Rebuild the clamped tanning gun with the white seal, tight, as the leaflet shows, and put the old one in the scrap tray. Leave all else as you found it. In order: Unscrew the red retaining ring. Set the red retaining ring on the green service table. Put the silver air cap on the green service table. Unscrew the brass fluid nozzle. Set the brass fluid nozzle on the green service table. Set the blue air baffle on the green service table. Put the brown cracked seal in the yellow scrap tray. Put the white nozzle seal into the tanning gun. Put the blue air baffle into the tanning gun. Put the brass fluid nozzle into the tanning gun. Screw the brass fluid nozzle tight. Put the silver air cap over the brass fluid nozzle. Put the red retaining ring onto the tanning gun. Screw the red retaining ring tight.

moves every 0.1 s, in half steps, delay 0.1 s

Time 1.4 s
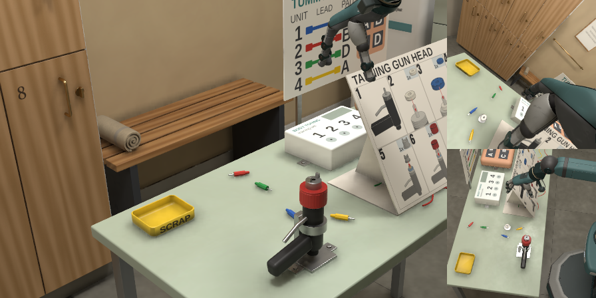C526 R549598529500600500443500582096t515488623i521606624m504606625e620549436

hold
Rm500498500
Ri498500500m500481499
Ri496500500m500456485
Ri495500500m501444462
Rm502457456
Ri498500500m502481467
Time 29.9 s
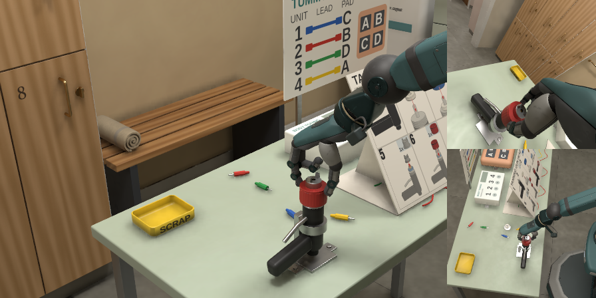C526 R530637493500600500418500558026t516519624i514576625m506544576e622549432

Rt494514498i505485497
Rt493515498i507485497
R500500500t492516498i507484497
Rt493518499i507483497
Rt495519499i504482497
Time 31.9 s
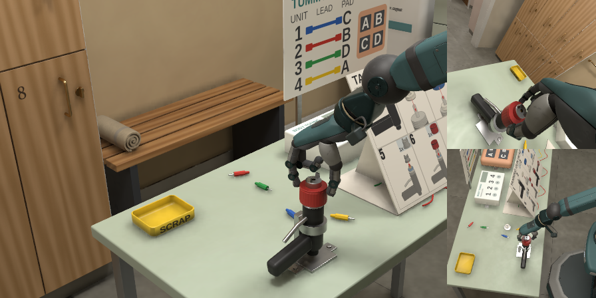C526 R530637493500600500418500558031t514515625i517579625m506543575e622549432

Ri499496500
Rt501503499i500498500
Rt501507498i501494499m500500498
Rt501512498i501490499m500500497
Rt501512498m500500497
Rt501512498i501490498m500500497
Rm500500497
Rm500500497
Rm500500497
hold
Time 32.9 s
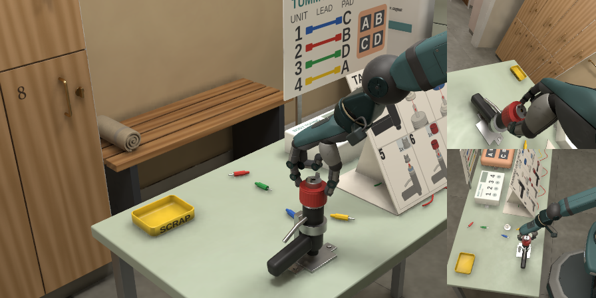C526 R530637492500600500418500558025t515519624i516576625m506543568e622549432

Rm500500497
hold
Rm500500497
hold
hold
Rm500501499
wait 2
Rt501508499i501493499m500500501
Rt500497500i500503500m500499502
Rt500495500i500505500m500499503
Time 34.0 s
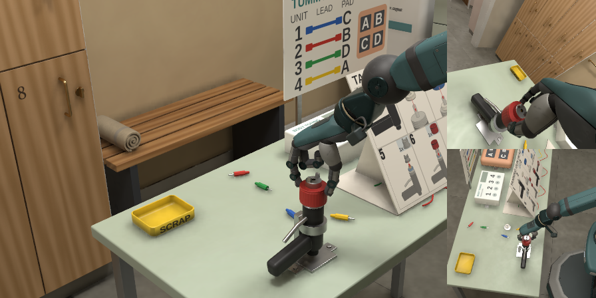C526 R530637492500600500418500558026t515519624i516576625m506544564e622549432

Rt501496500i499504500m500499503
Ri498503500m500500503
Rt502499500i498501500
Rt502501500i498499500m500500502
Rt501504500i499495500
Rt501511499i501489499
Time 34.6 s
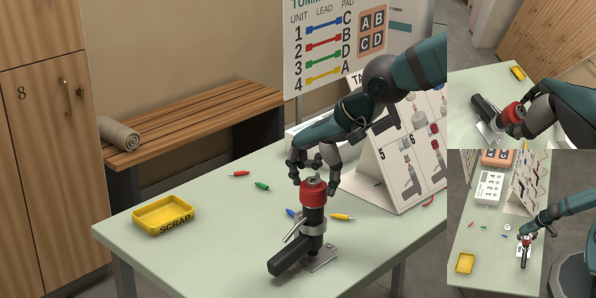C526 R530637493500600500418500558031t517515624i513580625m506543568e622549432

Rt500515498i502485498m500500501
Rt497514498i502486498
Rt496513498i503487498
Rt496514498i505487498m500500501
Rt495514498i507487498
Rt493516498i507486498
